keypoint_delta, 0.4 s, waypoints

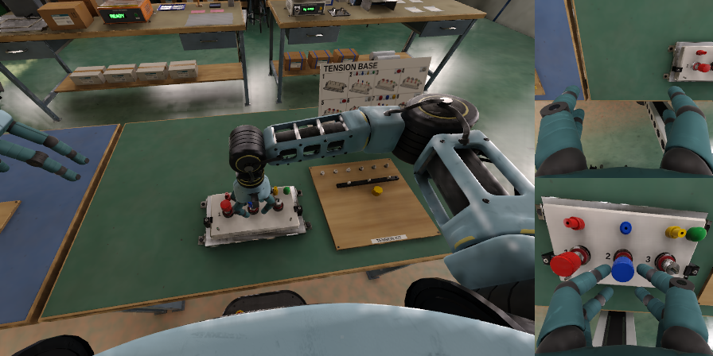R -36 476 243, 0 100 0, 97 0 23, 32, tips 18 -24 131, 19 24 131, -19 24 131, -19 -23 131. L -400 262 202, 0 100 0, 99 0 13, 112, tips 19 66 131, 19 -66 131, -19 -66 131, -19 66 131. Base. Camera 573, 0 82 58, 100 0 0

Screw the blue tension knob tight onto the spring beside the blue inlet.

R513500512538500466466500534t500501500i500500500m500500500r500500500 L500500500500501500500501500 B500500500
